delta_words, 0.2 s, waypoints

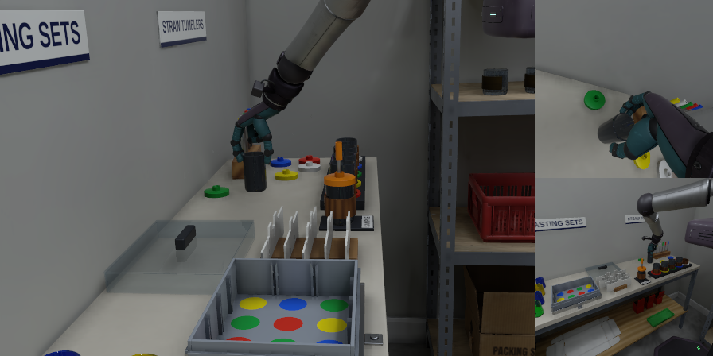R -48 307 1389, 0 100 0, -82 0 58, 58, tips 15 8 125, 24 81 125, 6 81 125, -10 40 66, -21 39 59. Base. Camera 385, -1 25 97, 100 5 0

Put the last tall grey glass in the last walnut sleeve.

R down 5 close 8t500504500i500495500m500495500r500500500l500500500 B500500500
